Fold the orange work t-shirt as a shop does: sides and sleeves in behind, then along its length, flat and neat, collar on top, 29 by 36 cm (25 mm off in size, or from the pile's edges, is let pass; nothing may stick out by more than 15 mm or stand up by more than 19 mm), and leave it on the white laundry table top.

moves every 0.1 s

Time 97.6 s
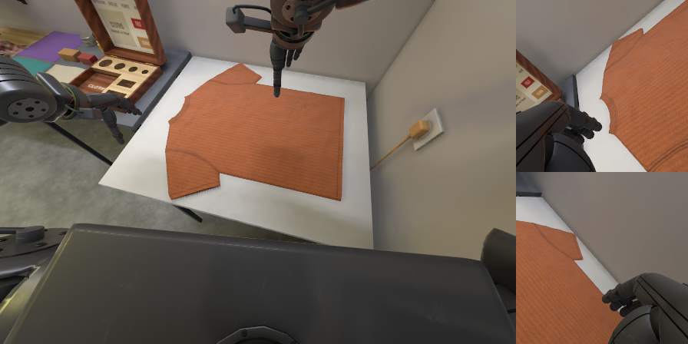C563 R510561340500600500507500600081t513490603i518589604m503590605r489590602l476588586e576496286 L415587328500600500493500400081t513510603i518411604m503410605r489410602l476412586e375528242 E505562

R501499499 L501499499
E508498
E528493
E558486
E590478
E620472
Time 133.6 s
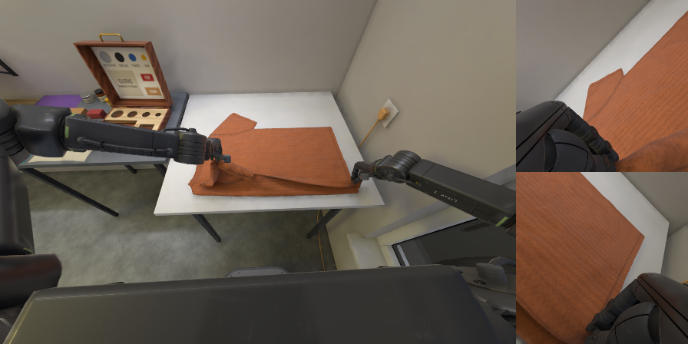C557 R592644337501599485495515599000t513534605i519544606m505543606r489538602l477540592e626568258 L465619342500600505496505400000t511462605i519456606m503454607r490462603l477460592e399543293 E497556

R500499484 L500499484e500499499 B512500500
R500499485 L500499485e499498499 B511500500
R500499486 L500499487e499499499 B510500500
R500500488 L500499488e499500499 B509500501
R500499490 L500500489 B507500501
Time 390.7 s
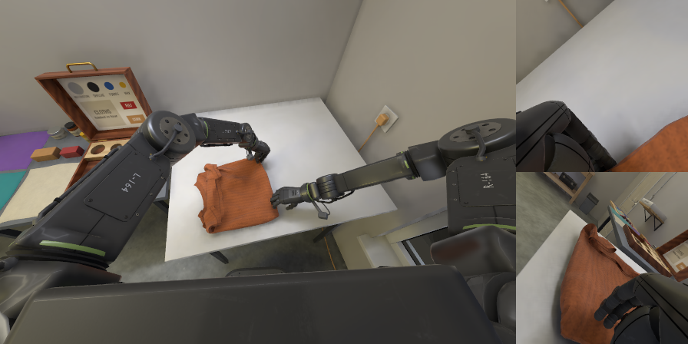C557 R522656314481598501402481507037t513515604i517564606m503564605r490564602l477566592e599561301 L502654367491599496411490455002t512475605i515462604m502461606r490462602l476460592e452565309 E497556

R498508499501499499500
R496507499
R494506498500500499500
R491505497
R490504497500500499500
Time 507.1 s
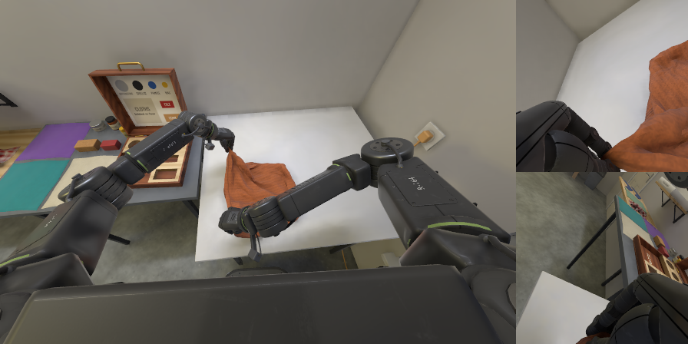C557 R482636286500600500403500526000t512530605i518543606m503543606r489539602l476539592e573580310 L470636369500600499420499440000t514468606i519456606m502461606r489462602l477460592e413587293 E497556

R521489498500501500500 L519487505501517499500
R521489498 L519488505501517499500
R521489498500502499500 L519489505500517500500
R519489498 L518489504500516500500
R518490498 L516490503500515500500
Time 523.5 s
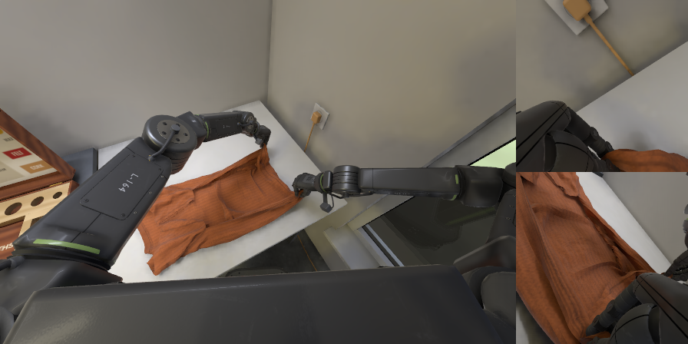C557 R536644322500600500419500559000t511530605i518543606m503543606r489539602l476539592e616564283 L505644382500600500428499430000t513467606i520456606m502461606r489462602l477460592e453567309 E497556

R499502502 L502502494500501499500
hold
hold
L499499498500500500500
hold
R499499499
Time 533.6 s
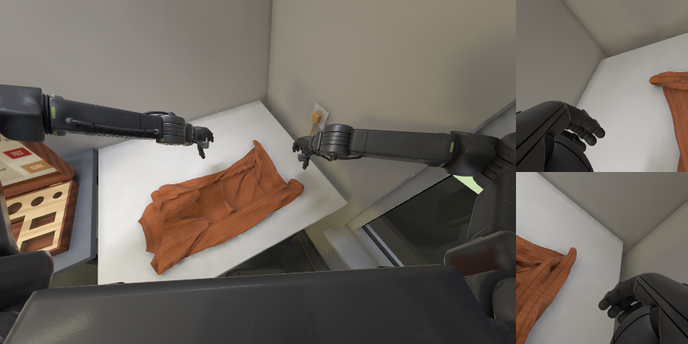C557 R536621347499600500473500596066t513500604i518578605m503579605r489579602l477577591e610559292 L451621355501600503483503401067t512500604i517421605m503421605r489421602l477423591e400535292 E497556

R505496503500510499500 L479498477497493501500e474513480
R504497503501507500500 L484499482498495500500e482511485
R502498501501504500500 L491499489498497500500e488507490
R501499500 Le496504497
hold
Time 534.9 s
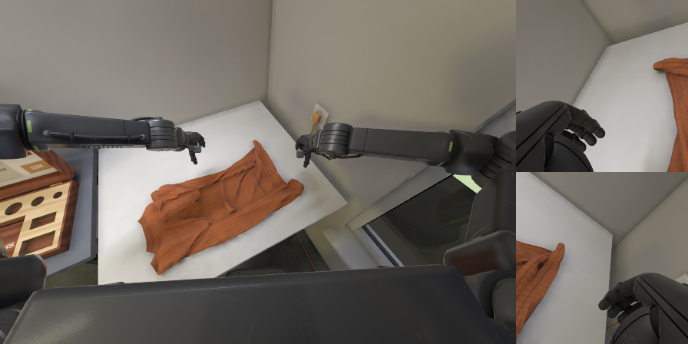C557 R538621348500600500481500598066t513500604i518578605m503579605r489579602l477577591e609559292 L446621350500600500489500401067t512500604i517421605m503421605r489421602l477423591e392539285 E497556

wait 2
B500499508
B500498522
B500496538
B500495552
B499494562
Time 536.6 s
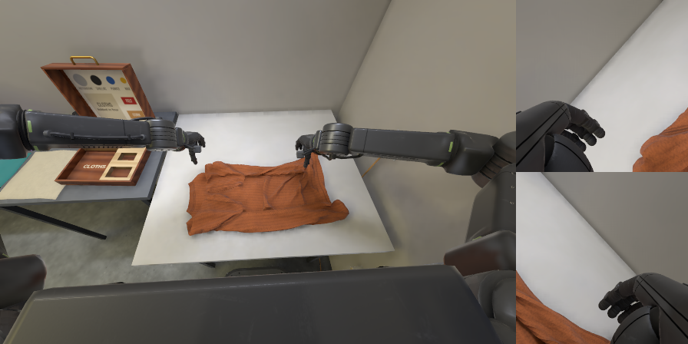C557 R538621348500600500481500598066t513500604i518578605m503579605r489579602l477577591e609559292 L446621350500600500489500401067t512500604i517421605m503421605r489421602l477423591e392539285 E497556

hold
hold
R503499503500503500500t500503500i500496500m500497500r500498500l500497501 L500501500500499500500t500496500i500504500m500503500r500503500l499503501
R507500507500507500500t500505500i500494500m500495500r500496500l500496501 L499503502500498500500t500491500i500510500m500509500r500508500l499505501e500509502
R511500511500510500500t500505500i500494500m500495500r500496500 L499505504500497500500t500488500i500512500m500512500r500512500l500505500e501510503
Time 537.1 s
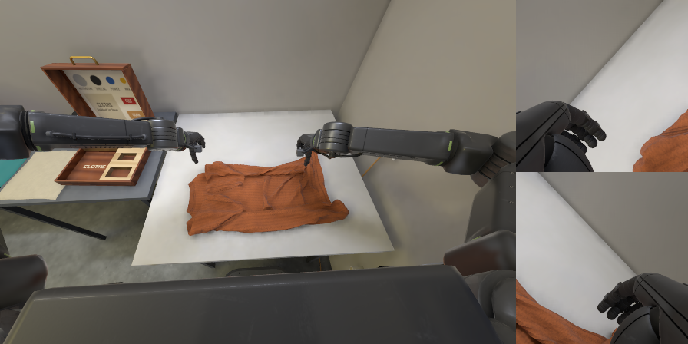C557 R539621350500600500486500599059t513503604i518574605m503575605r489577602l478572593e609559293 L446621351500600500491500400055t512495604i517428605m504427605r489426602l477429593e392540286 E497556

R512501513500512500500t500505500i500496500m500495500r500495500 L498507505500497500500t500496500i500502500m500501500r500507500l500501499e502513504
R513501514500513500500t500502500m500499500r500495500l499502499 L498507506500496500500t501491500i500504500m500501500r500506500l500502499e502513504
R515502516500515500500t500508500i500495500m500498500 L498508506500496500500t500497500m500504500l499498498e503514505
R516502517500516500500t500501500i500499500 L498508507501495500500t500496500m500503500l499500498e502514504
R517503518500518500500t500507500i500496500m500497500 L498509507501495500500t500491499i500506500m500505500e502514504
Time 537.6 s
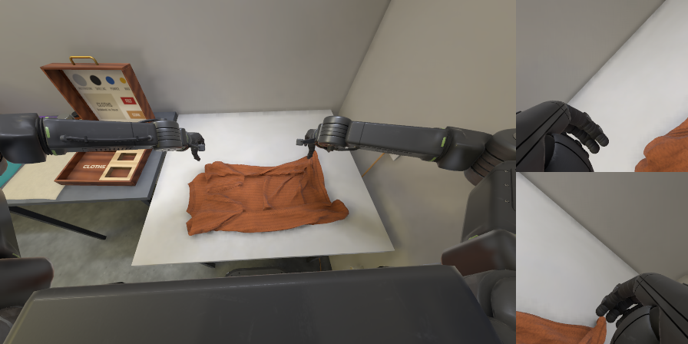C557 R546622357500600500507500600049t513509605i518569605m503572605r490571602l478570593e608559294 L445625354500600500497500400041t513487604i517434605m504432605r489434602l477432592e392545287 E497556

R517504520501519500500t500499500i500502500m500499500 L498510507501494500500t500501500i500500501m500501500l499497499
R517505520501520499500 L497511507500494500500t500502500i500500501m500502500l500499500
R516507521500520499500t500497500 L497512507500494500500i500498500
R516508521500520500500 L497513508500494500500l500502500
R516509521500521500500e484498515 L498513507501494500500
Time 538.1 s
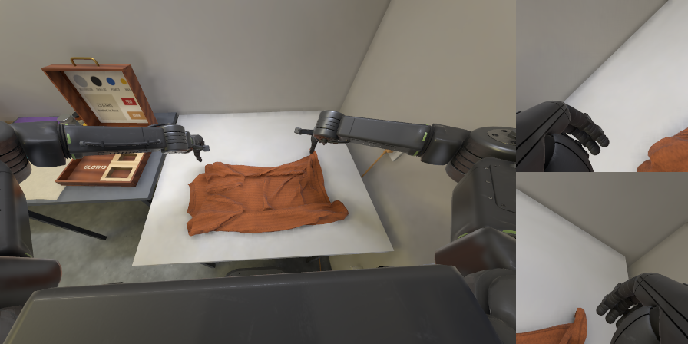C557 R553626366500600500536501593050t513508605i518571605m503571605r490571602l478570593e603561298 L444631357500600500506500400040t512487604i517434605m504434605r489434602l477432592e394551289 E497556

R516509520501522500500e481496517 L498513507501494500500
R515508520501522499500e479493518 L497512506500494500500
R514508520500522500500e477493518 L497512506499494500500
R513510520500522500500e474493519 L498513506498495500500
R512512519500523500500e470494520 L498513506498495500500e511506509
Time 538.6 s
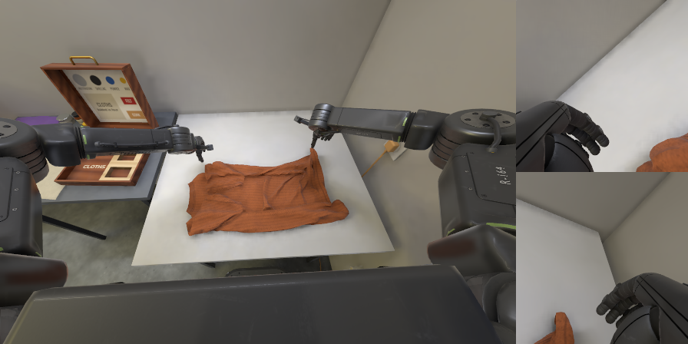C557 R559629375499600499564501577050t513508605i518571605m503571605r490571602l478570593e595558305 L443636361500600498514498401040t512487604i517434605m504434605r489434602l477432592e397554292 E497556

R511514519501524499500e466497520 L498513506498496500500
R511515518501524499500e464501519 L498513505498496500500
R510516517501522499500 L498513504498496500500
R509517516500521500500 L498512504498496499500
R508518514500520500500 L497511504498496499500
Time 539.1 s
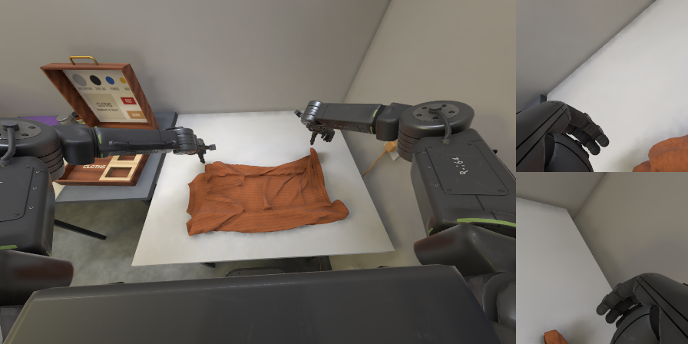C557 R563637383500600500586501551050t513508605i518571605m503571605r490571602l478570593e581559312 L442642363501600495520495402040t512487604i517434605m504434605r489434602l477432592e401557295 E497556

R507518512500519500500 L498510503498496500500
R506517511501517499500 L499510502499497500500
R505516510501516499500 L499509502499497500500
R504514509501514500500 L498508502499497500500
R503512506500512500500 L499507501
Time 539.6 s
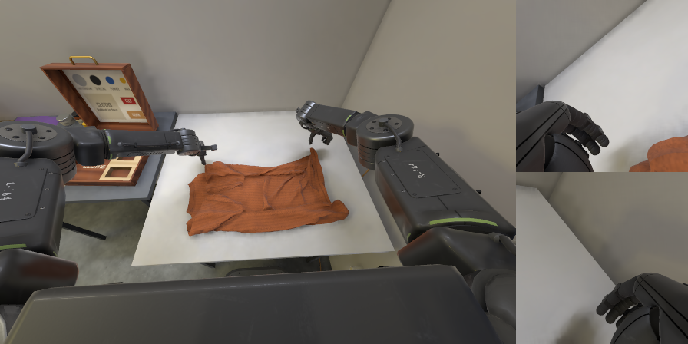C557 R565644389500600500596500528050t513508605i518571605m503571605r490571602l478570593e566569314 L441646364502600493525492403040t512487604i517434605m504434605r489434602l477432592e404559296 E497556

R502508502
hold
R501500498501501499500 L500499499
hold
hold
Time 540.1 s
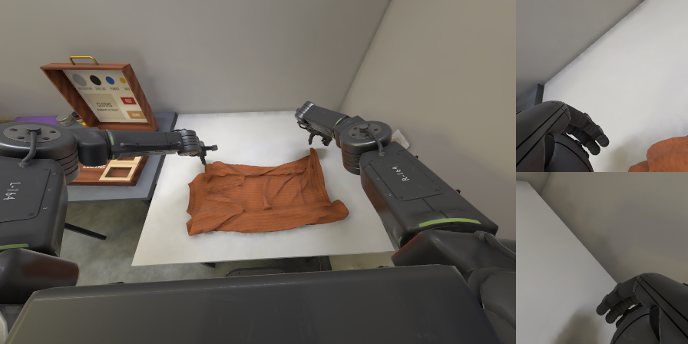C557 R566646389500600500597500523050t513508605i518571605m503571605r490571602l478570593e558573314 L441647364502600493525492404040t512487604i517434605m504434605r489434602l477432592e404560296 E497556

R500499497500500500500
hold
hold
R500498496
hold
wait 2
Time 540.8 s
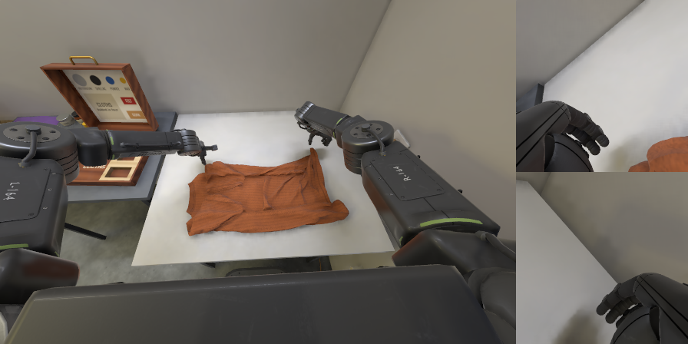C557 R566646389500600500597500523050t513508605i518571605m503571605r490571602l478570593e559573314 L441647364502600493525492404040t512487604i517434605m504434605r489434602l477432592e404560296 E497556

hold
R500501497500499500500 L500502499
R499504496500498500500 L500504498
R498507495500497500500 L501507498
R498509494500496500500 L501509498500499500500
R498510494500495500500 L501510498
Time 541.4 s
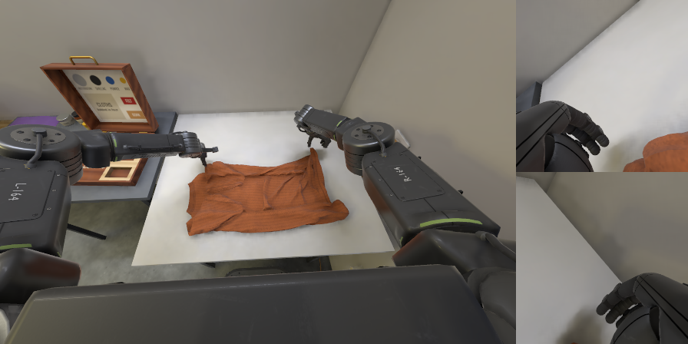C557 R565649388500600500596500527050t513508605i518571605m503571605r490571602l478570593e560574314 L441650364502600492526492404040t512487604i517434605m504434605r489434602l477432592e405562297 E497556

R498511495501495501500 L501511499
R498512496501495501500 L501511499
R499513496500496500500 L501512498
R499513497 L500512499500500500500
R499513498500499500500 L500512499e507506503
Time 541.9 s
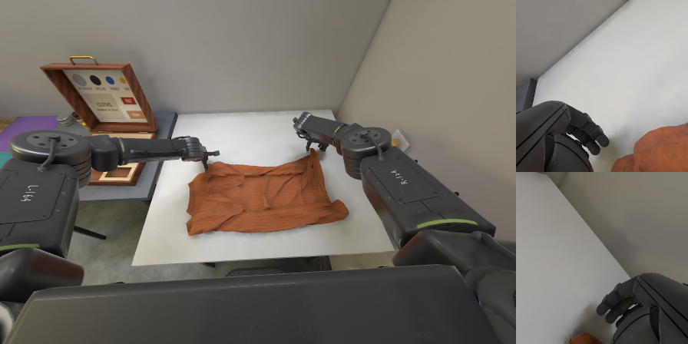C557 R564655387500600500595500532050t513508605i518571605m503571605r490571602l478570593e560576313 L442655364502600492526492404040t512487604i517434605m504434605r489434602l477432592e406565297 E497556

R499512498 L500512499
R500512498 L500510499
R501509498 L501508499
R501507497e474515494 L500506499
Re481510495 L500504499
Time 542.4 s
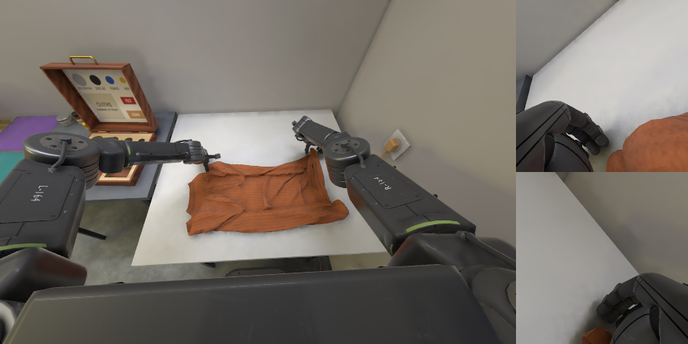C557 R564659388499600500595501533050t513508605i518571605m503571605r490571602l478570593e552582311 L442659364502600492526492404040t512487604i517434605m504434605r489434602l477432592e408567298 E497556

R500501496
R500499496
hold
hold
hold
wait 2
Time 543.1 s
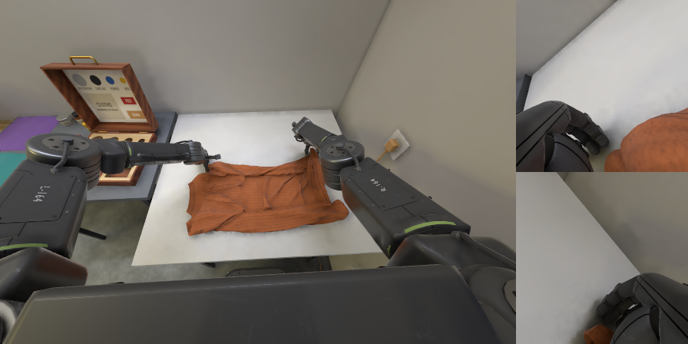C557 R564660388500600500595500532050t513508605i518571605m503571605r490571602l478570593e549584310 L442660364502600492526492404040t512487604i517434605m504434605r489434602l477432592e409568298 E497556

R501497497e506497501
Re507497502
hold
hold
hold
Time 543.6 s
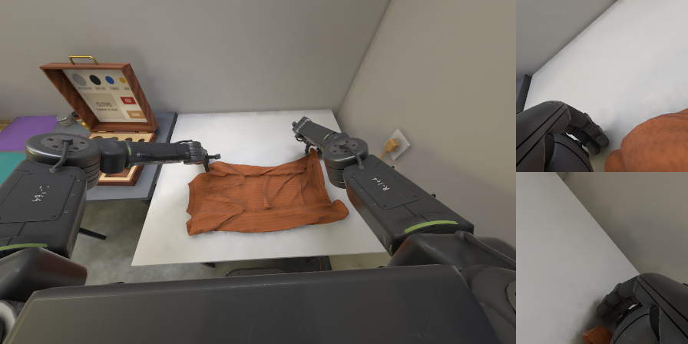C557 R564660388500600500595500532050t513508605i518571605m503571605r490571602l478570593e551582311 L442659364502600492526492404040t512487604i517434605m504434605r489434602l477432592e408568298 E497556

R500498496
R501499494 L502500498
R501500492 L503501498t500500501
L503502498
R501500495 L502502499
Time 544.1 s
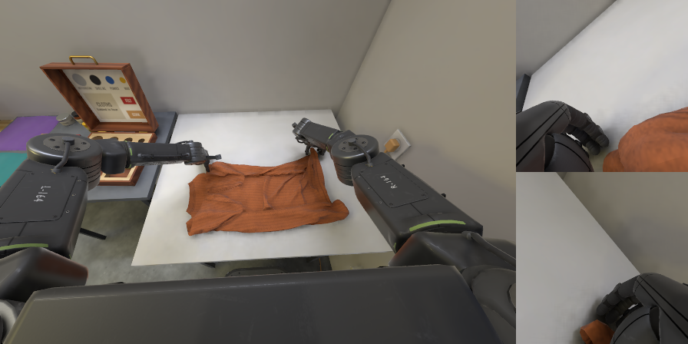C557 R564660386500600500595500532050t513508605i518571605m503571605r490571602l478570593e556581312 L442660364502600492526492404040t512487605i517434605m504434605r489434602l477432592e409568298 E497556

R500500497 L501502499
R500501497
Lt502501500
R500500498 Lt502501499
hold
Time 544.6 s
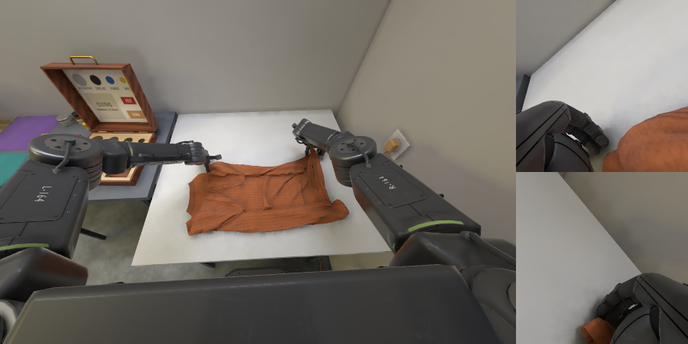C557 R564661386500600500595500532050t513508605i518571605m503571605r490571602l478570593e556581312 L442660364502600492526492404041t512487605i517434605m504434605r489434602l477432592e409568298 E497556

hold
hold
Rt500503500i500497500m500497500r500497500 Lt501497500i500503500m500503500r500503500l500503500
Rt500505500i500495500m500495500r500495500l499501499 L500501498t500495500i500505500m500505500r500505500l500505500
Ri500495500r500495500l499500499 Lm500505500r500505500l500505500
Rt500505500i500495500m500495500r500495500l499501499 L500501497t500496500i500505500m500505500r500505500l500505500
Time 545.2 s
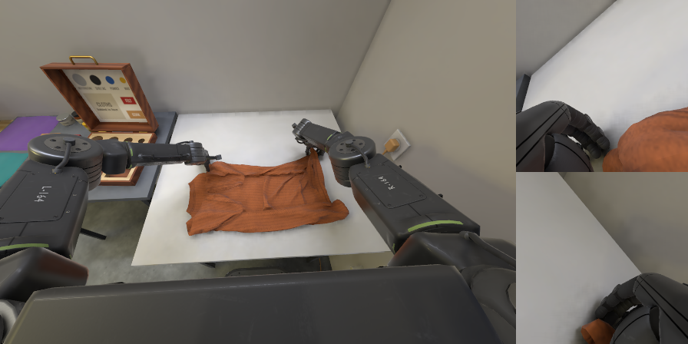C557 R565661386500600500595500532041t513512605i518566605m503567605r490566602l478568593e555582311 L442660364502600493526492404034t513484604i517437605m504439605r489439602l477437592e409568298 E497556

Rt500504500i500495500m500495500r500495500l499502498 L500501496t500496500i500505500m500505500r500505500l500505500
Rt500504500i500495500m500495500r500495500 Lt500496500i500505500m500505500r500505500l500505500
Rt500504500i500495500m500495500r500495500l500506498 L500501496t500496500i500505500m500505500r500506500l500505500
Rt500504500i500495500m500495500r500494500l500506499 Lt500496500i500505500m500505500r500506500l500505500
R500500498t500504500i500495500m500495500r500495500 L500501497t500496500i500505500m500505500r500506500l500505500
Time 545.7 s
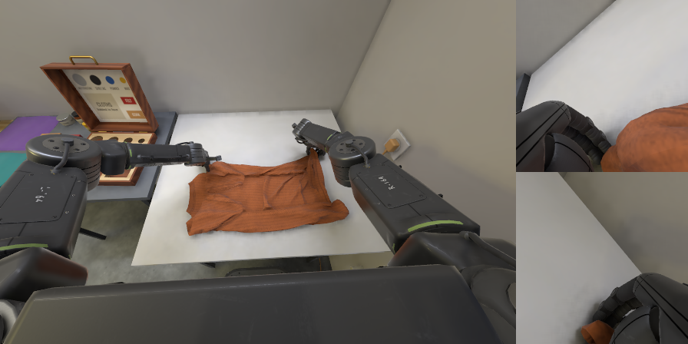C557 R564661386500600500595500532029t513518605i518558605m503559605r490558602l477575591e555582312 L442660363502600492526492404023t513480604i517444605m504447605r489447602l476445592e408568298 E497556

Rt500505500i500495500m500495500r500494500 L500501497t500496500i500505500m500505500r500506500l500505500
R500500497t500505500i500495500m500495500r500494500 L500501497t500495500i500506500m500505500r500506500l501505500
Rt500505500i500495500m500495500r500494500 L500501497t500495500i500506500m500505500r500506500l501505500
Rt500506500i500495500m500495500r500494500 L500501497500500500500t499495500i500506500m500505500r500506500l500505500
Ri500495500m500495500r500494500 Lt499494500i500506500m500505500r500506500l500505500
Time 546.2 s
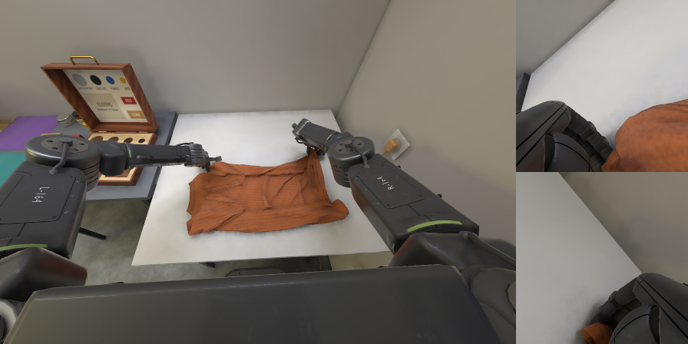C557 R564661387499600500595501533017t513522605i518551605m503552605r490549603l477575591e555582312 L443660363502600492526492404011t513476605i517452606m504454606r489456603l477453592e408568298 E497556

Rt500506499i500495500m500495500r500494500 Lt499494500i500507500m500505500r500506500l500505500
Rt500507499i500495500m500495500r500494500 Lt499493500i500507499m500505500r500505499l500505500
R501501498i500495500m500495500r500494500 Lt499492499i500508498m500506499l500505500
Rt500505500i500494500m500495500r500494499 Lt500493498i500505498m500501499
Rt500504500i500494499m500495500r500495499 Lt501486496i499508497m500503499
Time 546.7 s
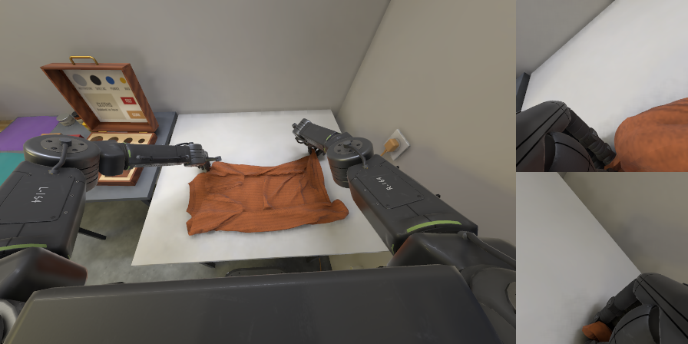C557 R565661387500600500595500532003t513529605i518544606m503544605r489541602l477575591e554582312 L443660363503600492526492404002t513473605i518458606m504460605r489462602l476460592e408568298 E497556

Rt500504500i500494499m500495500 Lt502480493i499511496m500504498
Rt500505500m500494500 Lt502478493i499511496
Rt500504500
R499501497t501509497i499495498m501497498l500499500 Lm501505498
R499501497t501517494i499491496m501495497 Lt502479492
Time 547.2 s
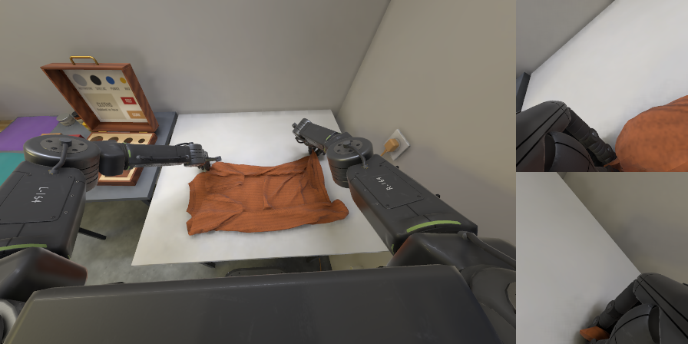C557 R565661387500600500595500532000t512528605i518541605m503541606r489539602l477575591e554582312 L443660363502600492526492404000t513471605i519458605m503460606r489462602l477460592e408568298 E497556

Rt502522491i498489495m501493496l500498501 Li497511495m501506497
Rt502522492
hold
Rl500501500
hold
R500498497500499500500 L499500499
